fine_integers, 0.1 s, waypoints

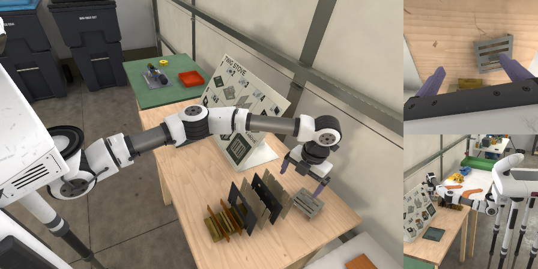R 767 -414 67, -1 0 -100, -11 -99 0, 110. Base. Camera 230 -477 653, 54 52 -67, 70 -71 2
76654,-41376,6702,31361,-1686,-147,11000,0,0,0

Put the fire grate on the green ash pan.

76655,-41364,6751,31388,-1411,-147,11000,46,17,-2
